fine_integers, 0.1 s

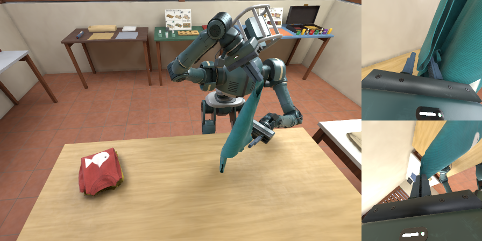R 489 -167 557, 36 64 -67, -54 -45 -71, 3. L 548 -150 288, 54 -84 -1, -84 -54 0, 32. Base. Camera 956 -481 842, -71 8 -70, 11 99 1
48911,-16681,55698,-21465,8654,-1321,260,54793,-15031,28807,16258,-8837,16071,3166,0,0,0

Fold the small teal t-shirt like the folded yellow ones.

48911,-16686,55745,-21463,8637,-1326,308,55459,-15929,28807,16255,-8844,16080,3166,22,8,0
